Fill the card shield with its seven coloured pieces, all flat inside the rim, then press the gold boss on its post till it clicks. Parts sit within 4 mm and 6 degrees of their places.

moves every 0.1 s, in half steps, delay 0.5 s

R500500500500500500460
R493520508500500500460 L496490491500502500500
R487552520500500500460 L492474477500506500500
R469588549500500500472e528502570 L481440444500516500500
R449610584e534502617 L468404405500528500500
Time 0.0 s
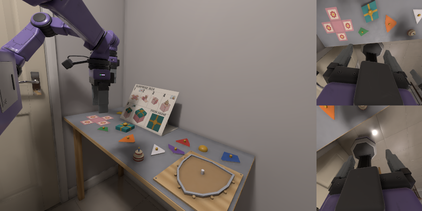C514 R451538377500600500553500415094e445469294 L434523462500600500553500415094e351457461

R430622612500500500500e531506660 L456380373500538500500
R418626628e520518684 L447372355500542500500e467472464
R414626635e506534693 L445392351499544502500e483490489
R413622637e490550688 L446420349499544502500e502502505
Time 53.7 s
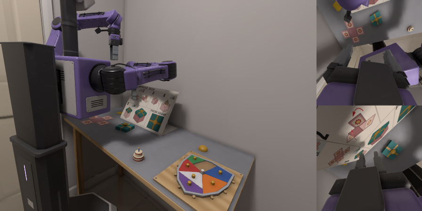C514 R458557518510599502529498404028e505502457 L433493481500600500541500409094e352450497

R447508571504486500500
R471520541504490500500
R487548520
R496584507
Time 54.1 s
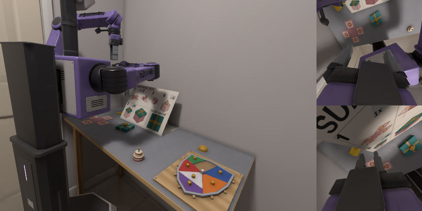C514 R441557541511599504543499410028e481506473 L433493481500600500541500409094e352450497

R501610503e499554502 Le500502500
R501622503500500500500e496562500
R500614500e490562501
R498596499
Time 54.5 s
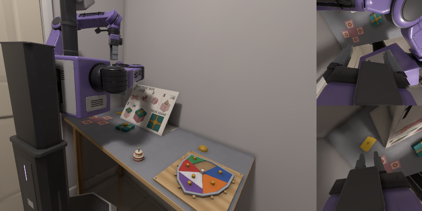C514 R432559553510599506551499414028e467509477 L433493481500600500541500409094e352450497

R498570499
R500542500
R502522501
hold
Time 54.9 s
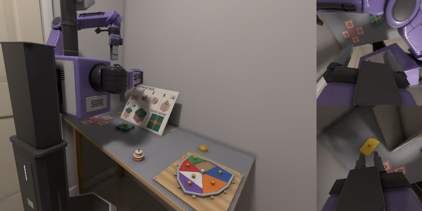C514 R431578553510599506551500414028e466519477 L433493481500600500541500409094e352451497

R500502500
hold
hold
hold
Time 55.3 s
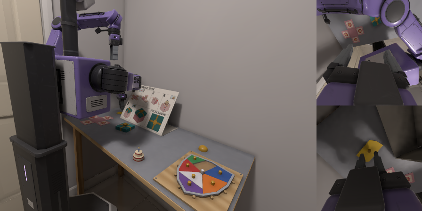C514 R431589553510599506551500414028e465523477 L433493481500600500541500409094e352450497

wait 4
R502514501
R504528502
R504538500
R504536502
R500526500
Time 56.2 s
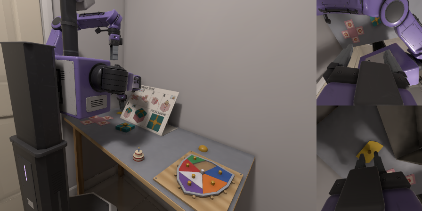C514 R431590553510599506551500414028e465523477 L433493481500600500541500409094e352450497

R500516500
hold
hold
hold
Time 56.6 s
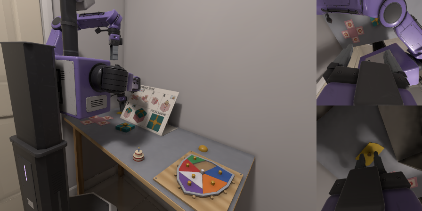C514 R432595554510599506551500414028e463526476 L433493481500600500541500409094e352450497

hold
hold
R500498500500500500472
hold
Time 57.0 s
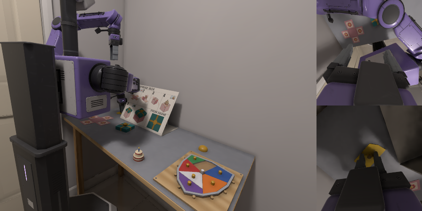C514 R432597554510599506551500414028e463527476 L433493481500600500541500409094e352450497

hold
R500500500
R500490500
R500472500
R500438500e518476501
R500400500e521458503
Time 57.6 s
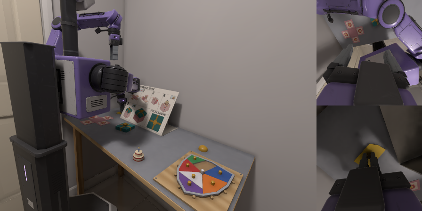C514 R432597554510599506551500414012e463527476 L433493481500600500541500409094e352450497

R498370499e522442501
R501358498e515432501
R499354497e504428500
R500354500e495430497
R500358500e487432495
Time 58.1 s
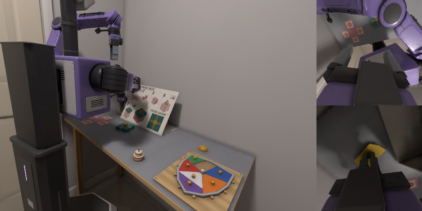C514 R432591554510599506551500414011e465523477 L433493481500600500541500409094e352451497

R500362500e478434495
R502386496e481444494
R504420493e492464493
R523456474500496500500
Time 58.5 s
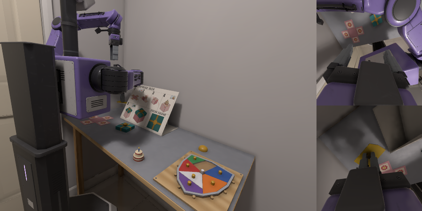C514 R432566554510599506551500414011e467511477 L433493481500600500541500409094e352451497

R550482446500492500500
R579494411500486500500e653490454
R599500386500484500500e666494434
R610502371497482501500e663502414
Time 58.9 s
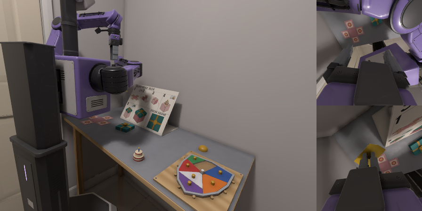C514 R432544553510599506551500414011e464501476 L433493481500600500541500409094e352451497

R613504368497482501500e649506399
R611504369496480500500e631510390
R612504370496480500500e616514379
R612502370496480498500e603520370
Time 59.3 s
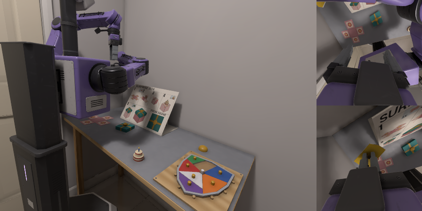C514 R441540544510599508556501417011e487499469 L433493481500600500541500409094e352450497

R614502371498482499500e591526358
R614502371498482499500e576528350
R612502370496482500500e560528341
R612502370496480500500e542526332
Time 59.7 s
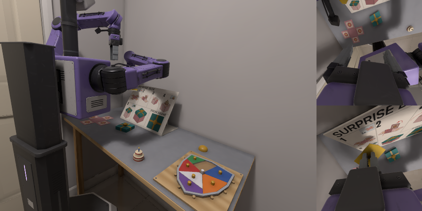C514 R460540522509599510565501424011e511500450 L433493481500600500541500409094e352451497

R611502369496480500500e524528326
R611502369498480499500e505528320
R609502368498480499500
R607502367498480499500
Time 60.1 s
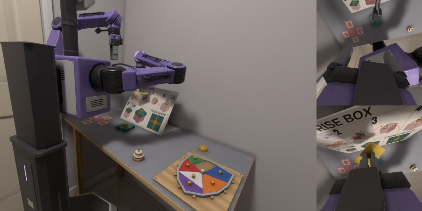C514 R480540499508599511573501432011e526505425 L434493481500600500541500409094e352450497

R604502365498480499500
R603502362498482499500
R599504361498482499500
R596516359497482501500e411524371
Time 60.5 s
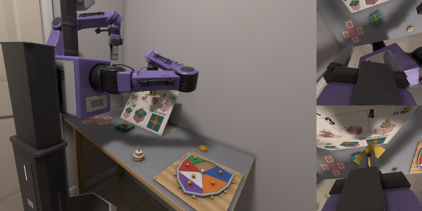C514 R500540477507599511581501441011e528510394 L434493481500600500541500409094e352451497

R594540358497480501500
R593572355498480499500
R590602353498480499500
R586624351498480499500
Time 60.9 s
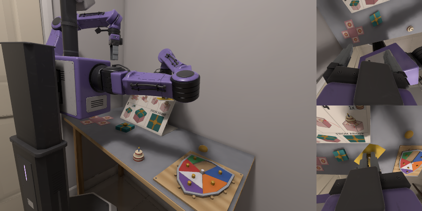C514 R518540454506599512587501451011e518514366 L433493481500600500541500409094e352451497

R584636350498480499500e407586458
R581638353498482499500e420594479
R576636357498482499500e437594498
R565624378498484499500
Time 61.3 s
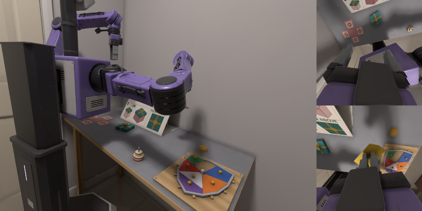C514 R535548430504599512592501462011e500521347 L433493481500600500541500409094e352451497

R548606408498488499500
R529578443496492498500
R514548471
R504524489
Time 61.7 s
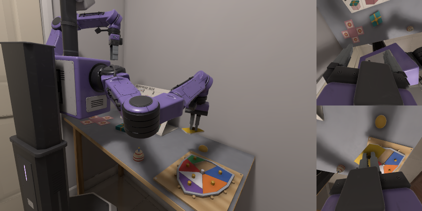C514 R549570404503599513596501472011e486536342 L433493481500600500541500409094e352450497

R500510496e496498498
Re497496496
hold
hold
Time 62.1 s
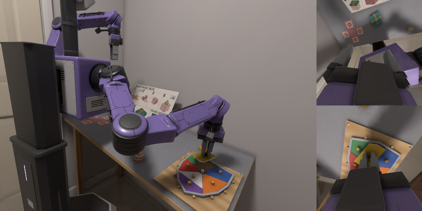C514 R557587389502599512598501479011e483544344 L434493481500600500541500409094e352450497

hold
hold
hold
hold
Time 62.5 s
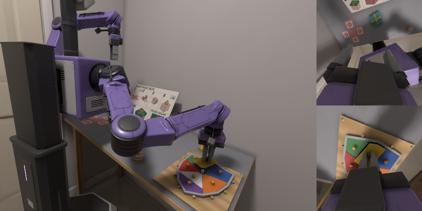C514 R558589388502599512598500479011e482544344 L433493481500600500541500409094e352451497

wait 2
R502506501e501496498
R502514501e500490496
R502520501e500490496
R500520500e498490495
R500516500e498488495
R498512499e499484493
R499508502e501484494
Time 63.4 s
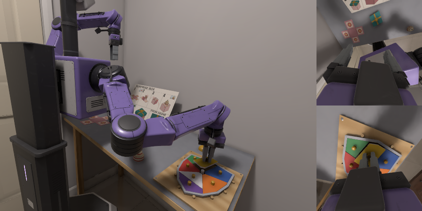C514 R558590389502599511598500480011e483543343 L433493481500600500541500409094e352451497

Re501484494
R501504503
hold
hold
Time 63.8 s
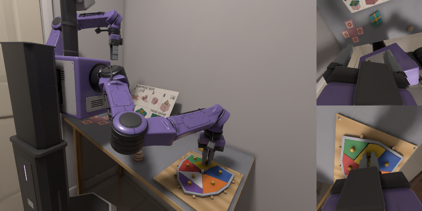C514 R558593389502599512598500479011e483541343 L434493481500600500541500409094e352450497

R500500500
hold
hold
hold
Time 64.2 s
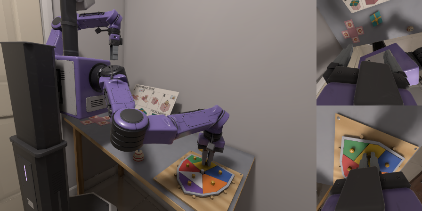C514 R558594389502599512598500479011e483539342 L433493481500600500541500409094e352450497

R500500500500500500540
R500500500500500500540
R500500500500500500540
R499500502501500498515
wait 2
R501488503497502501500
R501470510495506502500
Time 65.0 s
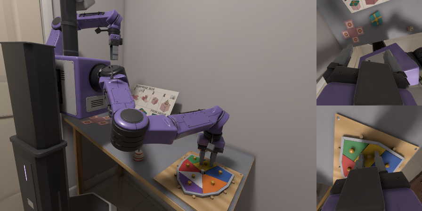C514 R558594389502599512598500479052e483539342 L433493481500600500541500409094e352450497

R510454540491526504500
R521448582490554506500
R534458626490580506500e611438547
R540476652490598506500e628440575
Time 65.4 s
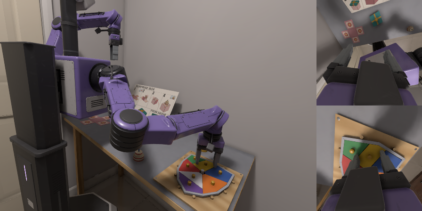C514 R558594389503599512598500479062e483539342 L433493481500600500541500409094e352450497

R538496651492598507500
R534512630494586506500
R523520595498564504500
R515524556500538500500
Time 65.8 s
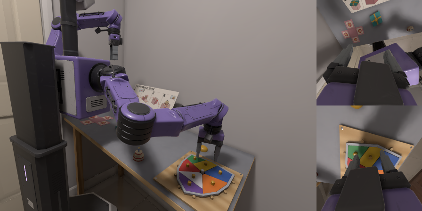C514 R560587397502600506592500460062e495530345 L433493481500600500541500409094e352450497

R507520524500518500500
hold
hold
hold
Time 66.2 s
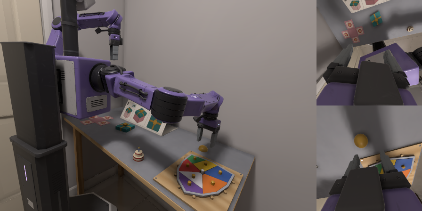C514 R567586422500600500558500418062e513522360 L434493481500600500541500409094e352450497

hold
hold
hold
hold
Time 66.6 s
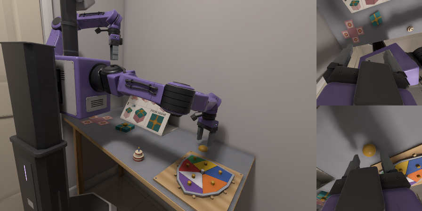C514 R568590427500600500547500412062e516521363 L434493481500600500541500409094e352450497

R500518500
R499536502
R499550502
R499548502
R500534500
R501520498
hold
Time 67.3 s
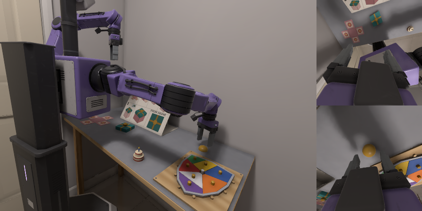C514 R568591427500600500547500412062e516521364 L433493481500600500541500409094e352450497

hold
hold
hold
hold
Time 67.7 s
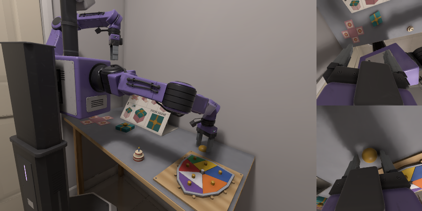C514 R568599427500600500547500412062e517520365 L434493481500600500541500409094e352450497

R499500502500500500460
R499500502500500500460
R500500500500500500460
R500500500500500500490
R499490497500500500490
R497472494500502500490
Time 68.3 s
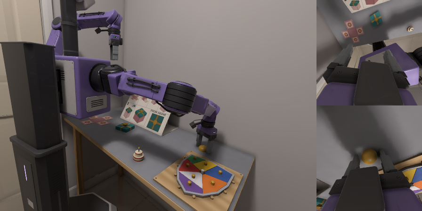C514 R568599427500600500547500412061e517520365 L434493481500600500541500409094e352450497

R489452474500508500500
R477438437500518500500
R464442398500530500500
R456462369500538500500
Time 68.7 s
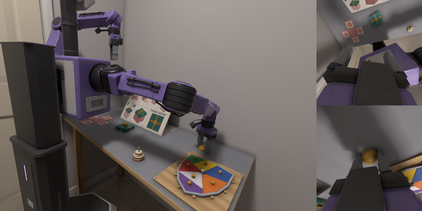C514 R568599427500600500548500412045e517520365 L434493481500600500541500409094e352450497

R449482351499542502500
R448496346499544502500e382516419
R447500350499544502500e383514434
R451502361497542501500e392508448
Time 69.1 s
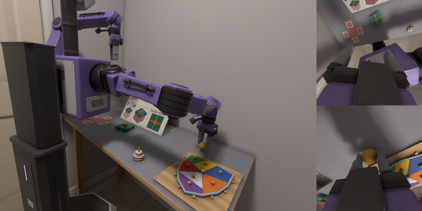C514 R565590419500600501539500408045e510523356 L434493481500600500541500409094e352450497

R460502387497534501500
R472506418497524501500
R484510455500514500500
R493514480
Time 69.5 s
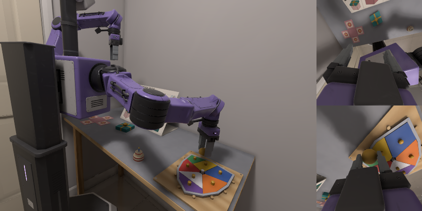C514 R556588393500600501515501401045e490526341 L434493481500600500541500409094e352450497

R497514494
hold
hold
hold
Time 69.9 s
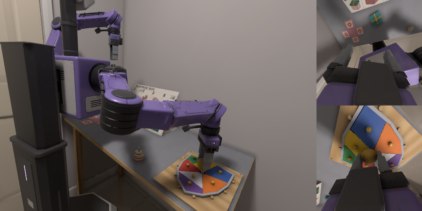C514 R551588377500600500498500400046e478526336 L433493481500600500541500409094e352450497

hold
hold
hold
hold
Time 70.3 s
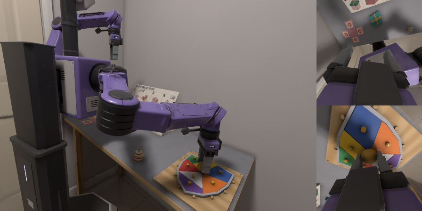C514 R551590376500600500497500400047e477527336 L434493481500600500541500409094e352450497

R501504498
R501508498
R501512498
R500512500
R500514500
R500514500
R500512500
R500508500e501510503
hold
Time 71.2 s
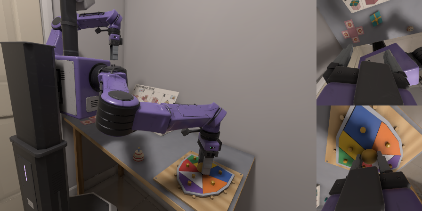C514 R551591376500600500497500400047e477527336 L433493481500600500541500409094e352450497

hold
hold
R500500500500500500510
R500500500500500500508
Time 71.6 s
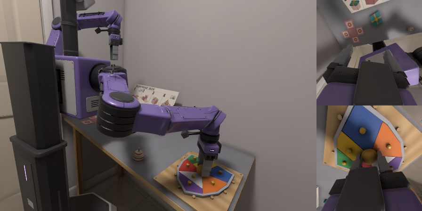C514 R551594376500600500497500400047e477528337 L433493481500600500541500409094e352450497

hold
hold
R499498502
R499490502
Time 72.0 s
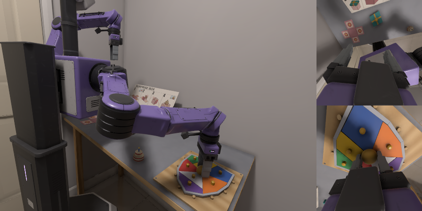C514 R551594376500600500497500400047e477529337 L433493481500600500541500409094e352450497

R500478500
R498470499
R498466499
R498474499
R500484500
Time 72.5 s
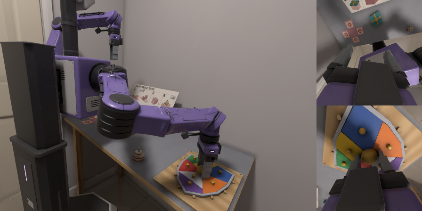C514 R551594376500600500497500400055e477529337 L433493481500600500541500409094e352450497

hold
hold
hold
hold
